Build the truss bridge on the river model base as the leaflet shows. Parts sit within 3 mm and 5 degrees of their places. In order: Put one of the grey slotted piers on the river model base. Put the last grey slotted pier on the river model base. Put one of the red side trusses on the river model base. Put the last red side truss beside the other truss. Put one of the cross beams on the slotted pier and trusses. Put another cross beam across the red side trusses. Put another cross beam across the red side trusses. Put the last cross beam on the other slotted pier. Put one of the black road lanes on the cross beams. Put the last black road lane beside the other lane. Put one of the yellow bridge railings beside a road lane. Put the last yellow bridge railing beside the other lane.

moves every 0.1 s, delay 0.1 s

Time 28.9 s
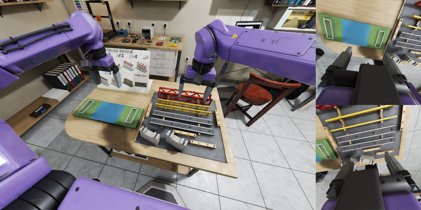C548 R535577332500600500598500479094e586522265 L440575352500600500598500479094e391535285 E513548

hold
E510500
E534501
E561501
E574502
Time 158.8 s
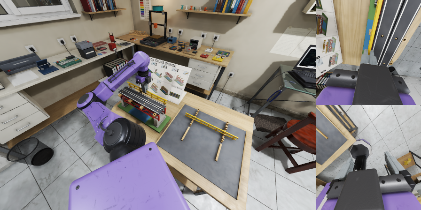C547 R605578213500600500547500412094e576533135 L476616390500600500443500418005e421588332 E562547

L500505500
L500505500
L500505500
L500504500
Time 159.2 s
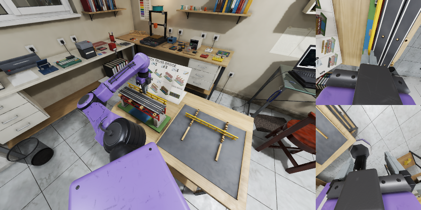C547 R605578213500600500547500412094e576533135 L476618390500600500443500418005e421589332 E562547

L500504500
L500504499
hold
hold
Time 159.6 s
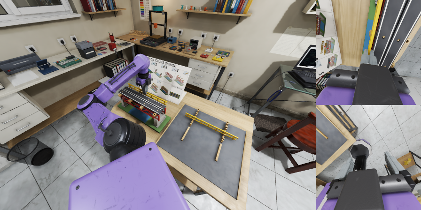C547 R605578213500600500547500412094e576533135 L476619390500600500443500418005e421589332 E562547

hold
L500501500500500500515
L500500500
hold
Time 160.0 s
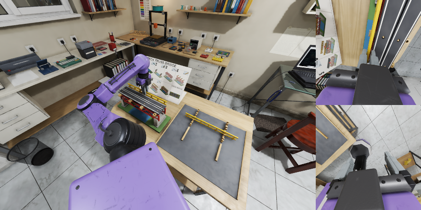C547 R605578213500600500547500412094e576533135 L476619390500600500443500418020e420589332 E562547

hold
L500499500
hold
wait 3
L501492499
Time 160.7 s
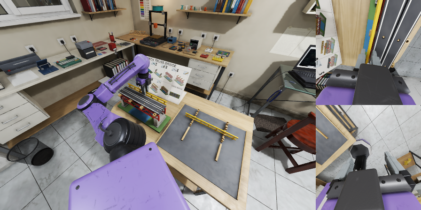C547 R605578213500600500547500412094e576533135 L476619390500600500443500418020e420589332 E562547

L505483497
L516477493
L530476488
L543479483
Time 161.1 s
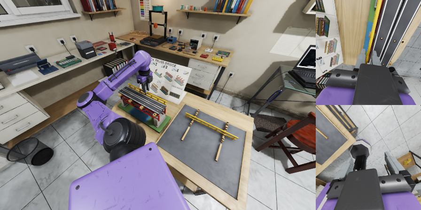C547 R605578213500600500547500412094e577533135 L481612388500600500443500418020e422585334 E562547

L551484479
L556491477
L557497476
L558503475
